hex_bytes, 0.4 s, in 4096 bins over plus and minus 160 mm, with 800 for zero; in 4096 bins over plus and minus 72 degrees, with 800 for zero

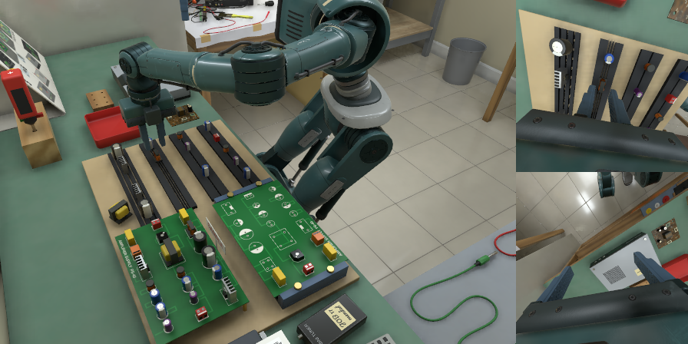R -219 437 1245, 0 100 0, 15 0 -99, 110. L -244 583 773, -1 100 0, 87 1 49, 25. Base. Camera 656, 0 66 75, 100 0 0

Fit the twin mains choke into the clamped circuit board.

8008008008008008000007FE804950800800800C4C800800800
